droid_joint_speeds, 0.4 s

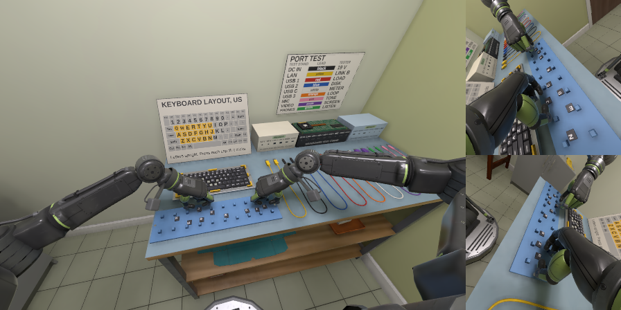R joints 91 66 -108 113 110 -45 -46, 396 -198 14, 1 0 -100, 16 99 0, 11, tips 17 28 107, 18 66 108, 7 43 74, -10 40 66, -21 39 60. L joints 66 36 -72 101 91 -65 -33, 429 38 21, -1 0 -100, 2 100 0, 11, tips 17 -28 107, 18 -66 108, 6 -43 74, -10 -40 66, -22 -39 60. Torso joints 363. Base. Camera 106 -18 515, 75 -16 -64, -20 -98 0

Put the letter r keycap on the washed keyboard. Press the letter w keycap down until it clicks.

[0.00, 0.00, 0.00, 0.00, 0.00, 0.00, 0.00, 0.88, 0.000, 0.000, 0.000, 0.000, 0.000, 0.000, 0.000, 0.000, 0.000, 0.000, 0.000, 0.000, 0.000, 0.000, 0.000, -0.01, 0.00, 0.00, 0.02, -0.01, 0.01, 0.02, 0.88, 0.000, 0.000, 0.000, 0.000, 0.000, 0.000, 0.000, 0.000, 0.000, 0.000, 0.000, 0.000, 0.000, 0.000, 0.000, 0.000, 0.000, 0.000, 0.000]
